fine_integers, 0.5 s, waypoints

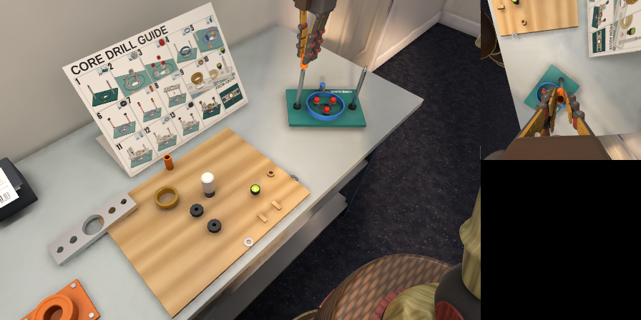R 597 -336 205, -1 -1 -100, 100 -8 -1, 18. Camera 170 294 700, 46 -42 -78, -69 -72 -1
59706,-33598,20536,23026,21349,-146,1771

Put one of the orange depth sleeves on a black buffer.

59848,-33634,12872,23011,21328,-160,939
